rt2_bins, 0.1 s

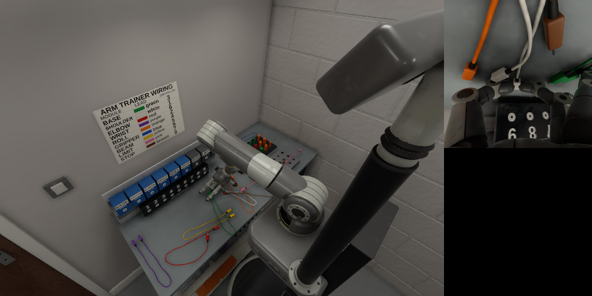R 615 -69 6, 46 22 -86, -27 96 10, 7, tips 0 -19 155, 30 122 160, 0 11 159, -30 110 169. Base. Camera -52 457 1084, 55 -50 -67, -68 -73 -2

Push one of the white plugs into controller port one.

0 128 128 128 128 128 128 255 128 128 128 128 129 127 128 128 128 128 126 129 128 128 128
